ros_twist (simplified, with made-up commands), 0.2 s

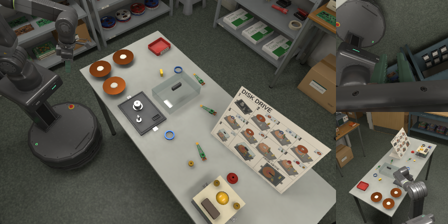R 398 68 263, -12 -30 -94, 67 -72 14, 16. Base. Camera 1172 -366 1100, -25 46 -85, 87 49 1

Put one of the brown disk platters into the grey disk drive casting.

twist: {linear: {x: -0.050, y: 0.192, z: -0.053}, angular: {x: -0.62, y: 0.63, z: 1.69}}
gripper: {position: 0.016}
cmd_vel: {linear: {x: 0.000, y: 0.000}, angular: {z: 0.00}}
